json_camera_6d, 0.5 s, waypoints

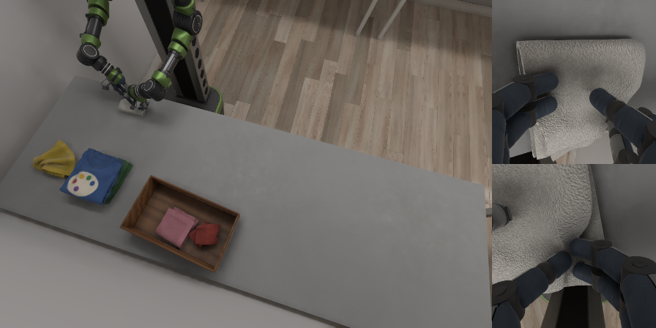R -629 -372 1209, 3 42 91, -95 -27 16, 0, tips 0 -10 146, 12 5 147, -12 5 146. L -570 -310 1189, -46 19 87, -86 -36 -37, 27, tips 0 23 145, 12 -22 147, -12 -22 147. Base. Camera 1835, 1 -34 -94
{"right": {"position": [-0.629, -0.372, 1.209], "rotation": [-0.314, 0.864, -0.393, -0.949, -0.273, 0.159], "gripper": 0.000, "thumb": [0.000, -0.010, 0.146], "index": [0.012, 0.005, 0.147], "middle": [-0.012, 0.005, 0.146]}, "left": {"position": [-0.570, -0.310, 1.189], "rotation": [-0.241, 0.914, -0.327, -0.857, -0.358, -0.371], "gripper": 0.027, "thumb": [0.000, 0.023, 0.145], "index": [0.012, -0.022, 0.147], "middle": [-0.012, -0.022, 0.147]}, "base": [0.000, 0.000, 0.000]}

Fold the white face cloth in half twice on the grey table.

{"right": {"position": [-0.627, -0.377, 1.193], "rotation": [-0.315, 0.863, -0.395, -0.949, -0.295, 0.110], "gripper": 0.000, "thumb": [0.000, 0.002, 0.140], "index": [0.012, -0.004, 0.143], "middle": [-0.012, -0.004, 0.143]}, "left": {"position": [-0.570, -0.311, 1.190], "rotation": [-0.242, 0.914, -0.326, -0.856, -0.359, -0.372], "gripper": 0.029, "thumb": [0.000, 0.023, 0.145], "index": [0.012, -0.023, 0.148], "middle": [-0.012, -0.024, 0.147]}, "base": [0.000, 0.000, 0.000]}
